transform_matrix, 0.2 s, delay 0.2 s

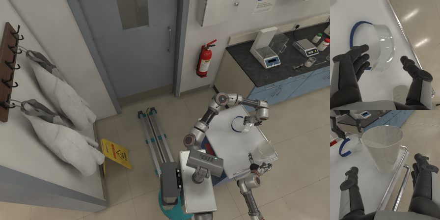R 566 125 1047, 62 66 -43, 72 -69 -1, 126, tips 0 -75 145, 23 74 147, 0 74 147, -23 74 147. L 622 453 1022, 8 21 -98, 93 -36 -1, 74, tips 0 47 145, 23 -45 147, 0 -45 147, -23 -45 147. Base. Camera -159 -205 2361, 4 53 -85, 100 -7 0
right matrix: 0.301 0.724 0.621 0.566 0.304 -0.690 0.657 0.125 0.904 -0.008 -0.428 1.047; gripper: 0.126; thumb: 0.000 -0.075 0.145; index: 0.023 0.074 0.147; middle: 0.000 0.074 0.147; ring: -0.023 0.074 0.147
left matrix: 0.357 0.931 0.075 0.622 0.908 -0.365 0.208 0.453 0.221 -0.006 -0.975 1.022; gripper: 0.074; thumb: 0.000 0.047 0.145; index: 0.023 -0.045 0.147; middle: 0.000 -0.045 0.147; ring: -0.023 -0.045 0.147
base: 0.000 0.000 0.000

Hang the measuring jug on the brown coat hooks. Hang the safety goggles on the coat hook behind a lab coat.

right matrix: 0.287 0.730 0.621 0.593 0.317 -0.684 0.657 0.152 0.904 0.009 -0.428 1.043
left matrix: 0.358 0.931 0.076 0.627 0.907 -0.365 0.207 0.461 0.221 -0.006 -0.975 0.993; gripper: 0.075
